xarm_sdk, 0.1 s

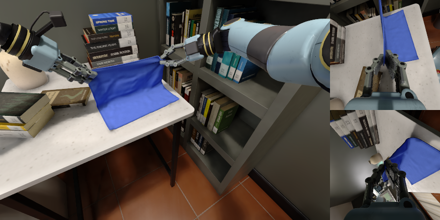R 643 156 887, 11 90 -43, -37 -37 -85, 3. L 476 340 886, 56 -37 -74, -76 -59 -28, 3. Head 15 42. Camera 156 22 1100, 72 19 -67, 26 -97 0
right.set_servo_cartesian([643.0, 156.1, 887.3, -116.8, 17.3, -15.3])
right.set_gripper_position(21)
left.set_servo_cartesian([476.2, 340.3, 885.8, -159.2, -37.9, -65.3])
left.set_gripper_position(21)
head.move(15.0, 42.0)

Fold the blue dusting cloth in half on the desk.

right.set_servo_cartesian([636.7, 146.3, 880.8, -121.2, 14.4, -12.5])
right.set_gripper_position(0)
left.set_servo_cartesian([464.4, 327.9, 879.3, -153.8, -36.0, -70.0])
left.set_gripper_position(0)
